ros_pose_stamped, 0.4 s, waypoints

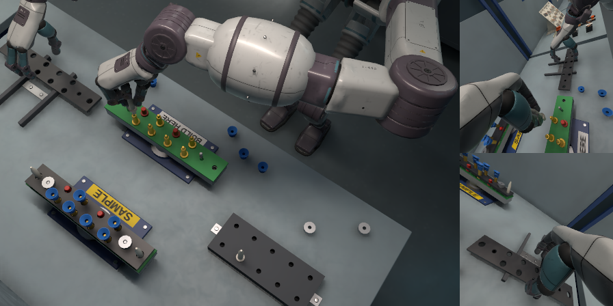R 790 -415 78, 0 0 -100, 100 5 0, 71, tips 22 12 154, 30 104 155, 6 104 155. L 773 -91 184, 2 2 -100, -70 72 0, 0, tips 21 -42 153, 24 -69 155, 9 -55 79. Base. Camera 1088 429 1058, -36 -27 -89, -63 78 2
right_pose: {position: {x: 0.7903, y: -0.4154, z: 0.0785}, orientation: {x: -0.690, y: -0.723, z: 0.002, w: 0.000}}
right_gripper: {position: 0.0710}
right_thumb: {thumb_x: 0.0216, thumb_y: 0.0121, thumb_z: 0.1535}
right_index: {index_x: 0.0296, index_y: 0.1036, index_z: 0.1548}
right_middle: {middle_x: 0.0055, middle_y: 0.1036, middle_z: 0.1546}
left_pose: {position: {x: 0.7734, y: -0.0914, z: 0.1836}, orientation: {x: -0.377, y: 0.926, z: 0.007, w: 0.012}}
left_gripper: {position: 0.0000}
left_thumb: {thumb_x: 0.0212, thumb_y: -0.0425, thumb_z: 0.1529}
left_index: {index_x: 0.0244, index_y: -0.0692, index_z: 0.1548}
left_middle: {middle_x: 0.0090, middle_y: -0.0554, middle_z: 0.0794}
base: {forward: 0.0000, left: 0.0000, turn_left: 0.000}

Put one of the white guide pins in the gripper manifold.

right_pose: {position: {x: 0.7900, y: -0.4160, z: 0.0785}, orientation: {x: -0.694, y: -0.720, z: -0.004, w: 0.000}}
right_thumb: {thumb_x: 0.0216, thumb_y: 0.0117, thumb_z: 0.1535}
right_index: {index_x: 0.0296, index_y: 0.1039, index_z: 0.1548}
right_middle: {middle_x: 0.0055, middle_y: 0.1034, middle_z: 0.1546}
left_pose: {position: {x: 0.7532, y: -0.1713, z: 0.1596}, orientation: {x: -0.369, y: 0.930, z: 0.007, w: 0.005}}
left_gripper: {position: 0.0006}
left_thumb: {thumb_x: 0.0234, thumb_y: -0.0561, thumb_z: 0.1488}
left_index: {index_x: 0.0267, index_y: -0.0554, index_z: 0.1497}
left_middle: {middle_x: 0.0089, middle_y: -0.0554, middle_z: 0.0792}
base: {forward: 0.0000, left: 0.0001, turn_left: -0.001}
